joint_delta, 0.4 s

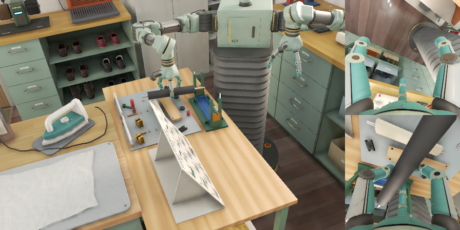R joints 99 54 -91 100 -123 117 -13, 494 -311 1048, 0 0 -100, -94 -35 0, 45, tips 0 -29 148, 27 16 147, -27 17 147. L joints 109 47 -81 117 -115 130 -62, 401 210 1154, 0 0 -100, 0 -100 0, 142, tips 0 82 147, 71 -41 147, -71 -41 147. Torso joints 400. Base. Camera 1751 65 1875, -77 -23 -59, -23 97 -9

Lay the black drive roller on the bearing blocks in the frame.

R537472489531529506357485t500518493i493489496m507489496 L500500500500500500500500 B500500500
